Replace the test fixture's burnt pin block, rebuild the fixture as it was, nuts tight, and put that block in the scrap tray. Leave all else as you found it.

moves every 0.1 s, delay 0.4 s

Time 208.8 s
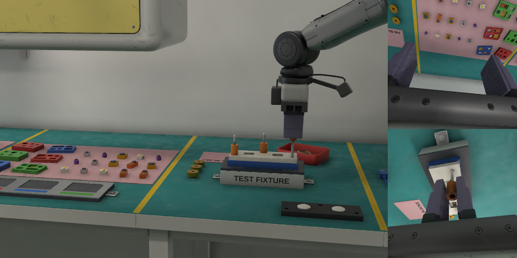C512 R551565521500600500482500402015e599480466 L450520540500600500402500518094e369482533

R500505500
R500504500
hold
hold
hold
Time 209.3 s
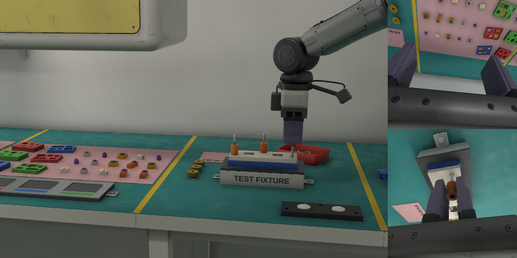C512 R551568521500600500482500402015e598482467 L450520540500600500402500518094e369482533

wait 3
R499500501
hold
hold
R500504500
R500508500
R500511500
R500511500
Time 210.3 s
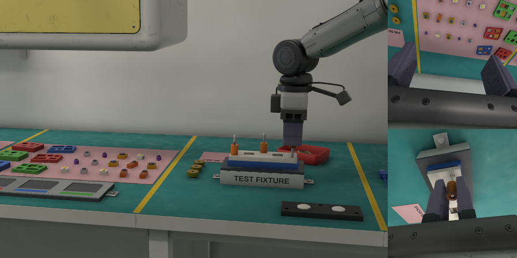C512 R551569521500600500482500402015e598483467 L450520540500600500402500518094e369482533

R500508500
R500505500500500500513
hold
hold
hold
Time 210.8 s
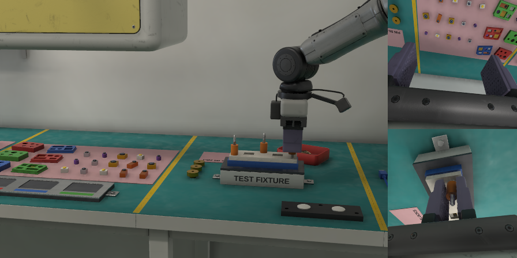C512 R551573521500600500482500402015e597485468 L450520540500600500402500518094e369482533

hold
hold
hold
hold
R500493500
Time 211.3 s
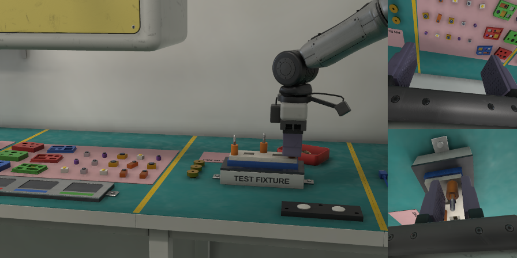C512 R551574521500600500482500402028e597485468 L450520540500600500402500518094e369482533

R500485500
R500476500e504486496
R500471501500500500535e505482495
R500470501
R500475499
R501485493
R502495486
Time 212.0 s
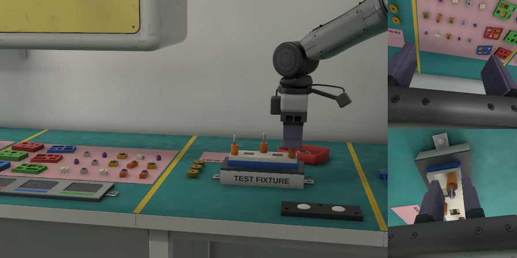C512 R551568521500600500482500402028e598482467 L450520540500600500402500518094e369482533

R504507473
R505516462
R506523456
R507526454
R507529454
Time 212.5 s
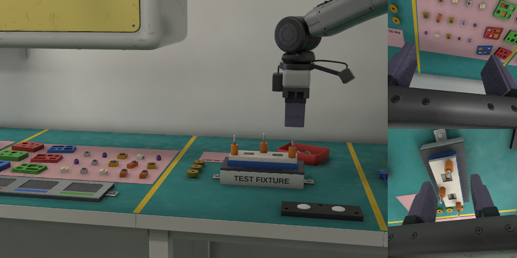C512 R551558517500600500482500402058e602478460 L450520540500600500402500518094e369482533

R506530456
R506530459e504507479
R505529464e502506485
R504523476
R502515487
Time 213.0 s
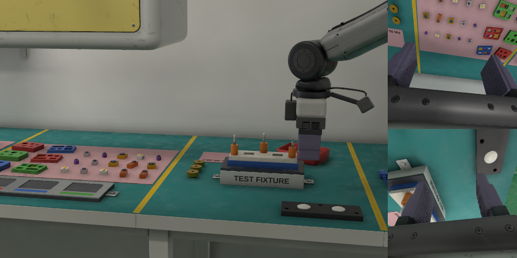C512 R555570495500600500482500402063e606482446 L450520540500600500402500518094e369482533

R501507496
hold
hold
hold
R500505500
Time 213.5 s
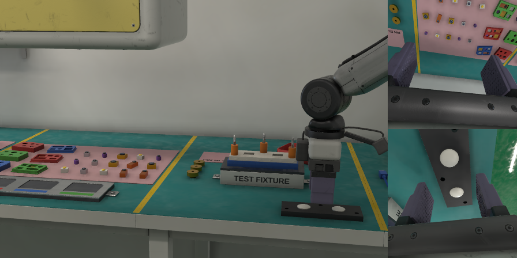C512 R557583479500600500482500402063e607486439 L450520540500600500402500518094e369482533

R500510500
R500513500
R500513500
R500510499
R500506500
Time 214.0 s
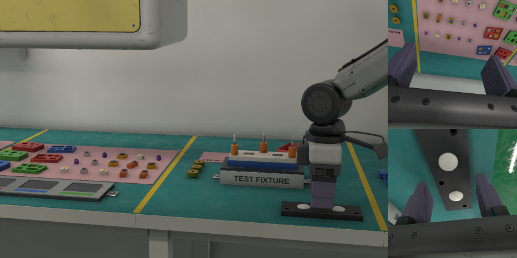C512 R557586479500600500482500402063e606487440 L450520540500600500402500518094e369482533

hold
hold
R500500500500500500460
R500500500500501500460
R500500500500500500460
